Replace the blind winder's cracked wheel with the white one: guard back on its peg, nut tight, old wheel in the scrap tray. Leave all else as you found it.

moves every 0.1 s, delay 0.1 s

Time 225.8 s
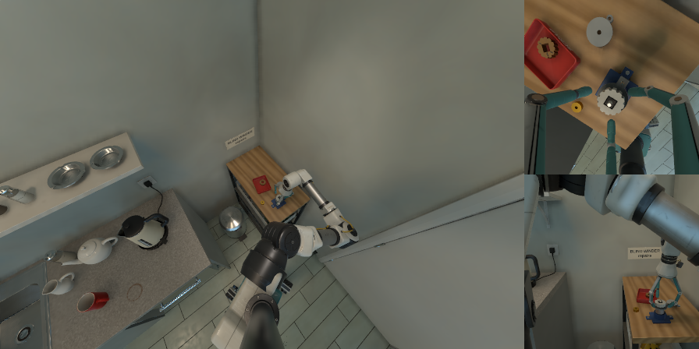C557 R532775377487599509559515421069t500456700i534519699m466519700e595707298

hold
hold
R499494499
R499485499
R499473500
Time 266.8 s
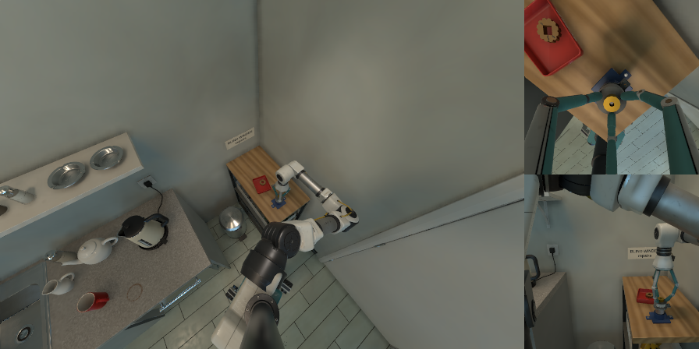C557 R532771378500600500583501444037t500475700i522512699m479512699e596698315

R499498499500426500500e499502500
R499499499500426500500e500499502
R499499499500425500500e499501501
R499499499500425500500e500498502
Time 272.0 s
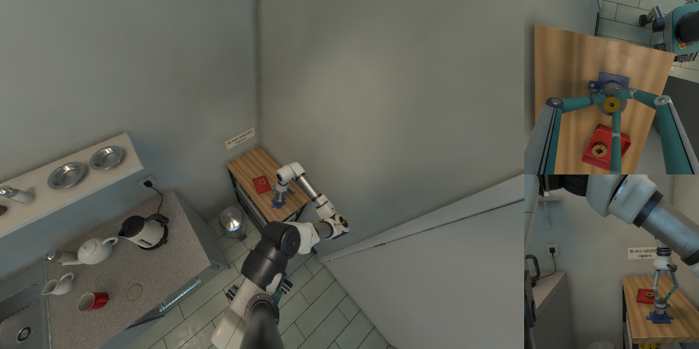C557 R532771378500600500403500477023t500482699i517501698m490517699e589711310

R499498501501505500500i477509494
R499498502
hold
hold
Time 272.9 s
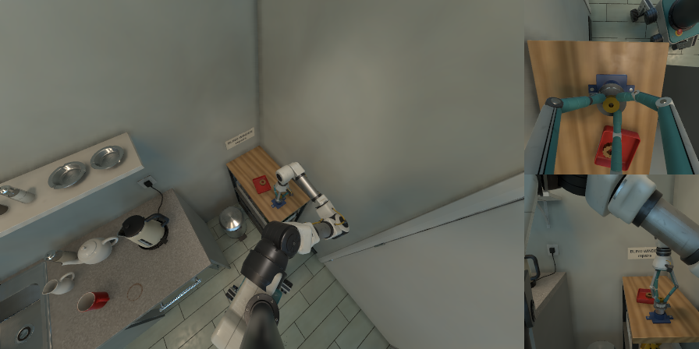C557 R532771378500600500401500488026t500481699i517506699m490519699e590711310

Rt500498500i500502500m497500500
Rt500495500i503505500m494500500
Rt500490500i509509500m488501500
Rt500488500i513512500m486500500
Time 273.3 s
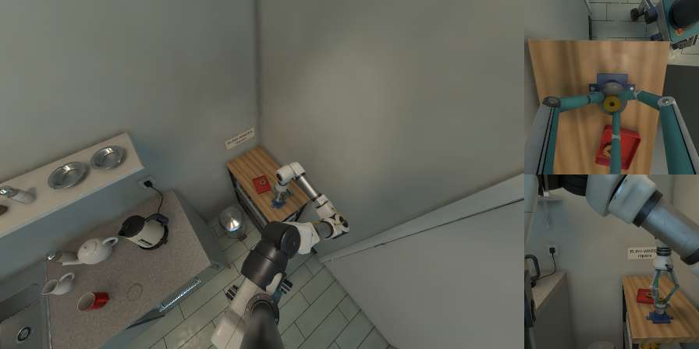C557 R532771378500600501401500489033t500477699i520509699m484518699e589711310

Ri509507500
Ri503502500m494499500
hold
R499498499
R499490499
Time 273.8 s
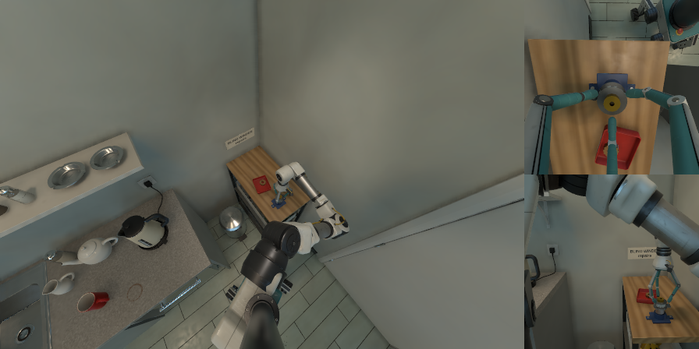C557 R532771378500600501401500488055t500466699i530517699m471518699e589711310

R499480499501500500500
R499470497507498499500
R499466495515495497500m500499500
R499463493522491495500
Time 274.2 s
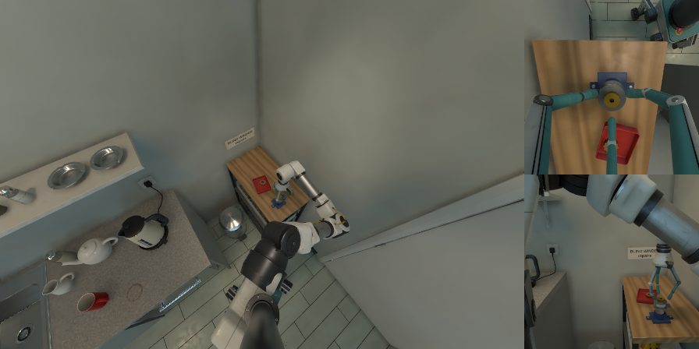C557 R532767378500600502401500488055t500466699i529517699m471518699e590710310

R498460492524487494500
R498453493518482494500
R498449493510480493500
R498455491504482494500
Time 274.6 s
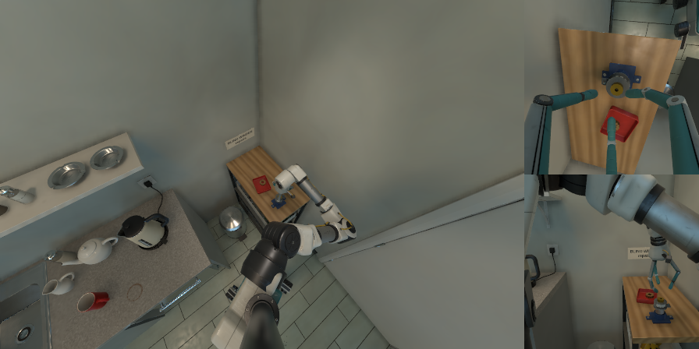C557 R532754378504597525403510477055t500466699i529517699m471517699e595706303

R497466488501487496500
R497479489
hold
R498495496
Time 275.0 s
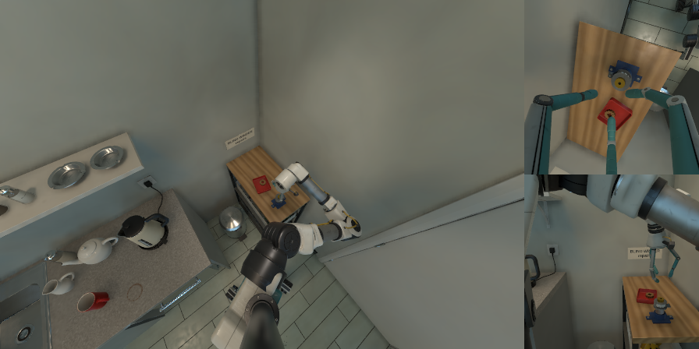C557 R532742375504595530409516462055t500466699i529517699m471517699e598701305

hold
hold
hold
hold
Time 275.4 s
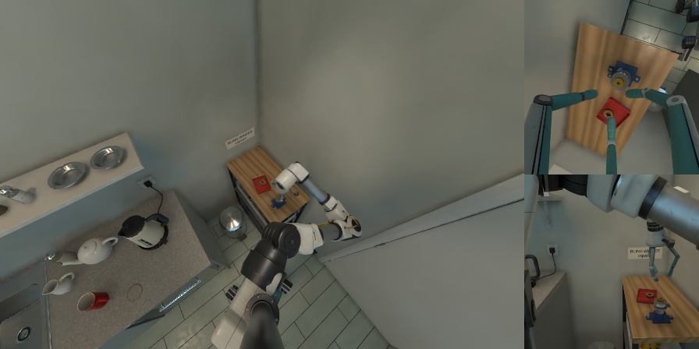C557 R531741374504595530409516461055t500466699i529517699m471517699e598701305

hold
hold
hold
hold
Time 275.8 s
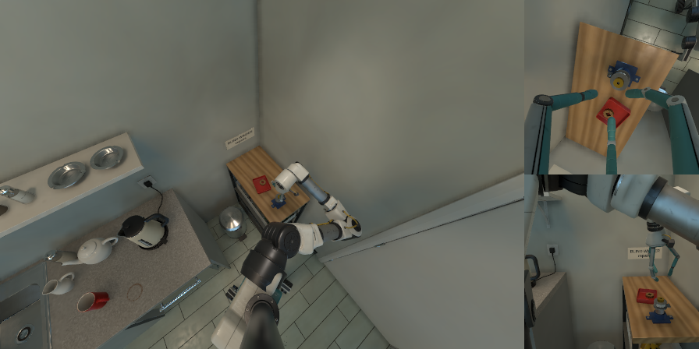C557 R531741374504595529409516461055t500466699i529517699m471517699e598701305

hold
hold
hold
hold
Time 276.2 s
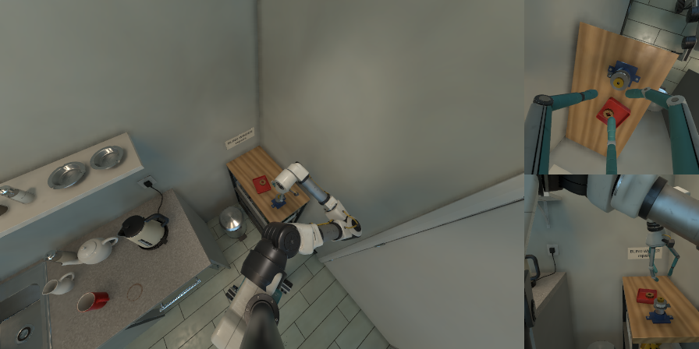C557 R531741374504595529409516461055t500466699i529517699m471517699e598701305

done
